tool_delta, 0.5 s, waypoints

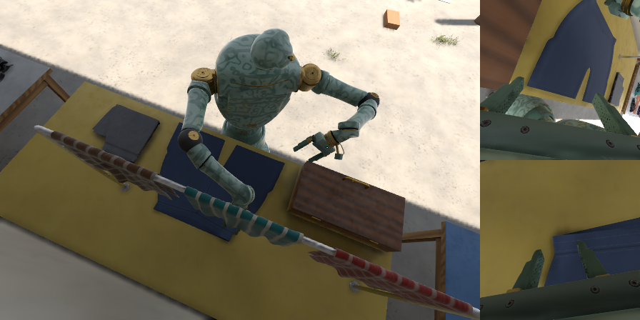R 21 996 103, -21 82 -53, -93 0 38, 54. L 345 872 413, -64 74 -20, -77 -62 16, 110. Base. Camera 1073, 6 92 40, 100 -6 0

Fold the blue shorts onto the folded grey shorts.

R500500499 L472560551522470521500 B500500500
